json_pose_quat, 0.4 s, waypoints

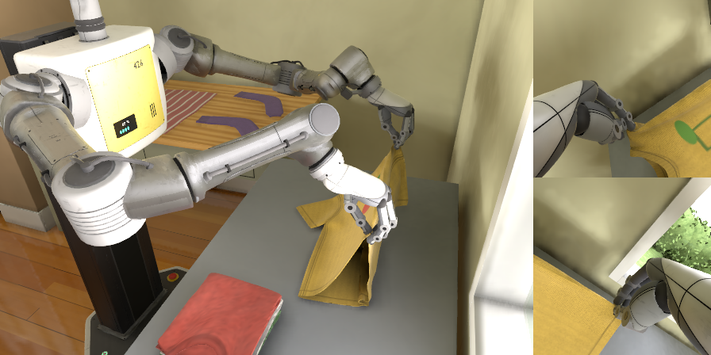R 750 -96 201, 12 0 -99, 99 5 12, 0, tips 18 47 131, 24 63 135, 7 63 135, -11 58 131. L 729 282 201, 12 1 -99, -99 -5 -12, 0, tips 21 -64 127, 30 -55 134, 6 -50 132, -11 -53 131. Base. Camera 859 -713 700, -39 76 -53, 90 43 -5
{"right": {"position": [0.750, -0.096, 0.201], "rotation": [0.043, 0.687, 0.724, 0.043], "gripper": 0.000, "thumb": [0.018, 0.047, 0.131], "index": [0.024, 0.063, 0.135], "middle": [0.007, 0.063, 0.135], "ring": [-0.011, 0.058, 0.131]}, "left": {"position": [0.729, 0.282, 0.201], "rotation": [0.044, -0.725, 0.686, -0.042], "gripper": 0.000, "thumb": [0.021, -0.064, 0.127], "index": [0.030, -0.055, 0.134], "middle": [0.006, -0.050, 0.132], "ring": [-0.011, -0.053, 0.131]}, "base": [0.000, 0.000, 0.000]}

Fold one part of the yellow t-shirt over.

{"right": {"position": [0.766, -0.088, 0.243], "rotation": [0.060, 0.686, 0.723, 0.063], "thumb": [0.020, 0.069, 0.121], "index": [0.022, 0.046, 0.128], "middle": [0.006, 0.055, 0.131]}, "left": {"position": [0.745, 0.290, 0.244], "rotation": [0.064, -0.723, 0.685, -0.060], "thumb": [0.022, -0.076, 0.120], "index": [0.021, -0.041, 0.128], "middle": [0.006, -0.049, 0.131], "ring": [-0.011, -0.052, 0.131]}}
